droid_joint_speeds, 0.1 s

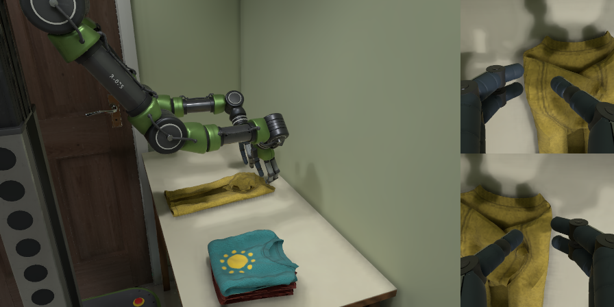R joints -6 27 61 46 -87 75, 646 -68 70, 17 13 -98, 26 -96 -9, 30, tips 0 -24 146, 12 23 147, -12 23 147. L joints -7 24 66 46 -82 82, 638 61 71, 18 -11 -98, -14 -99 9, 29, tips 0 24 145, 12 -23 146, -12 -23 146. Torso joints 706. Base. Camera 168 -1101 649, 29 87 -40, 94 -33 -2

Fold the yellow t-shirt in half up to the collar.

[0.00, -0.02, 0.18, -0.01, -0.11, 0.12, 0.76, 0.000, 0.000, 0.000, 0.000, 0.000, 0.000, 0.000, 0.000, 0.000, 0.00, -0.01, 0.17, -0.01, -0.11, 0.11, 0.77, 0.000, 0.000, 0.000, 0.000, 0.000, 0.000, 0.000, 0.000, 0.000, -0.052, 0.000, 0.000, 0.00]
